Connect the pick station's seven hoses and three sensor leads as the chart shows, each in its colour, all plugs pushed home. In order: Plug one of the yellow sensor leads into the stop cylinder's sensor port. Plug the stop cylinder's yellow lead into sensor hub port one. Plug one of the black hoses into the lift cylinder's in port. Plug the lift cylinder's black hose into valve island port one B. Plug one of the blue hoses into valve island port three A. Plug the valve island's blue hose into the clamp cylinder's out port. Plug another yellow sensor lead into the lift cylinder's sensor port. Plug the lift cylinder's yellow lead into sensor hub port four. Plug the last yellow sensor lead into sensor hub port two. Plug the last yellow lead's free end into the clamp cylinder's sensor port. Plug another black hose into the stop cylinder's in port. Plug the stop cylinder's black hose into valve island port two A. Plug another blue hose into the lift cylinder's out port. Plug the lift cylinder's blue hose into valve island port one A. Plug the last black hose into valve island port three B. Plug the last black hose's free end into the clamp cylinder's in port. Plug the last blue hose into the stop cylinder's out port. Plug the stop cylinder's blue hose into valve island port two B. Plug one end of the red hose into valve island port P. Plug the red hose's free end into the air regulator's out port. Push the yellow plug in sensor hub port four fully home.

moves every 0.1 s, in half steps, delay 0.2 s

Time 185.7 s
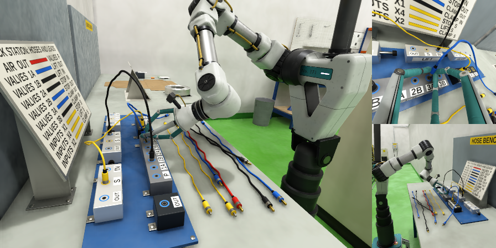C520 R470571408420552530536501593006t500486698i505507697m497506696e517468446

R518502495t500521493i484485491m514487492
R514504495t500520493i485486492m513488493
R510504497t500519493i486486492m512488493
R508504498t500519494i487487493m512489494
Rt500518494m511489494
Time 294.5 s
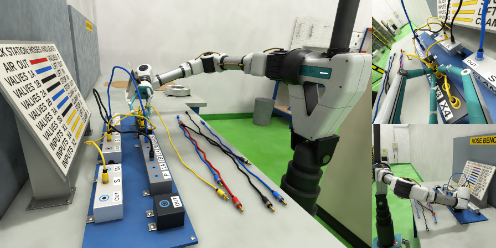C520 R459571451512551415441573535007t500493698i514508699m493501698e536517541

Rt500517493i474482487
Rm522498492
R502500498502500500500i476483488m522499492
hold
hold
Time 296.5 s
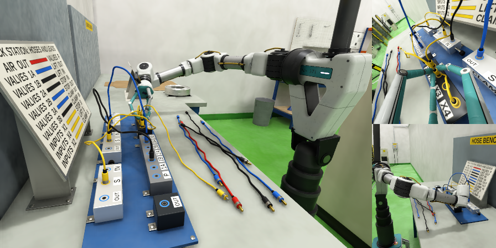C520 R459572451511555417440570539005t500493698i515504699m495499697e535516541

R498520500t501518493m523503493
R498522500t501518493i467485484
Rt501519492
Rt501519493i466486484
Rt500520491i470492488m526490487
R500512500
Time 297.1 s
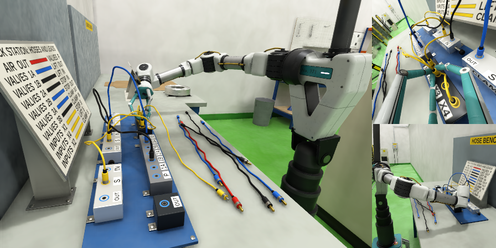C520 R459573451511555417440570539005t500494698i514499697m494499697e535516540

hold
hold
Rt500521491
Rt500520492i471493489m524492489
R500508504t500516494i475495491m522495491
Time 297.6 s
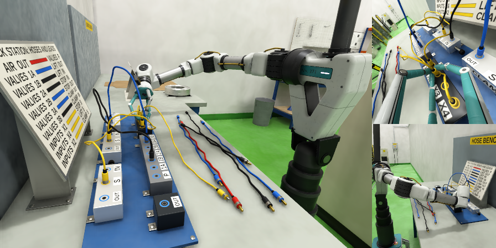C520 R459573450511555417440570539005t500493698i514499697m494497696e535516540

R500504506i478496492
R500504504i479497492m524495490
hold
Ri480498493
Ri481498493m525494489
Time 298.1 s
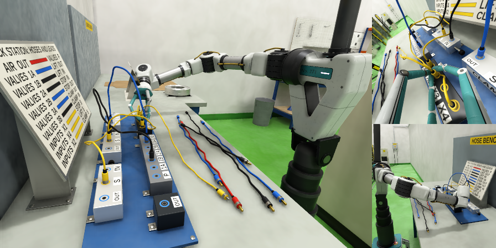C520 R459574449511556418440570539001t500497697i508496696m493495697e534517540

Ri480497492m524495490
hold
hold
hold
R502502508t500513495i483496494m521494492
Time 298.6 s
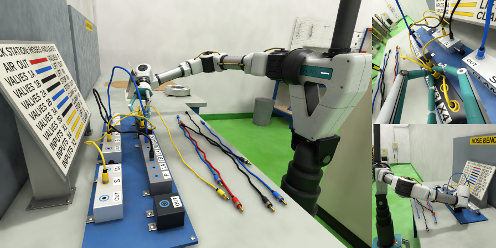C520 R459574449511556418440570539000t500498697i507496696m493495697e534517540

R500496508502500500500t500506498i492499498m510498497
R500486506514500501500t500500499i500501500m500501500
R502474502528502502500t500499500i501501500m499501500
R502460496548502505500t500499499i500502499e483442485
R502450492562502505500t500499499i500502499m500502499e472424470
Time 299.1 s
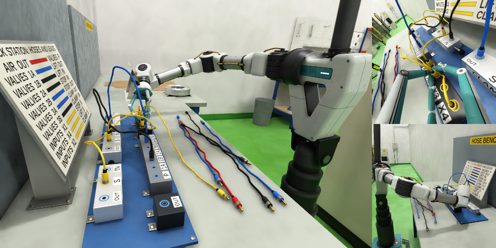C520 R459574449511557419440569541002t500497698i508495697m491495698e534516539

R501454488570500508500t500498499i501502499m499503499e462416456
R501462486574500510500t500491501i504507501m496508501e457414444
R503474484575500512500t500489502i503508502m496508502
R503482482575502512500t500492502i503507502m496509502
R505488482569502512500t500498501i501504502m499506501
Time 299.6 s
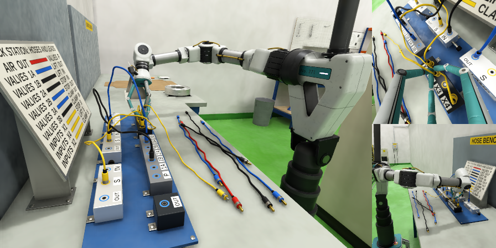C520 R458569450509584446439547564010t500490697i512500697m488499697e529503534

R503492484561500511500i501503501
R503494488550500509500
R505496490540500508500m500501500e473458436
R504496494526500505500e486472461
R504496496
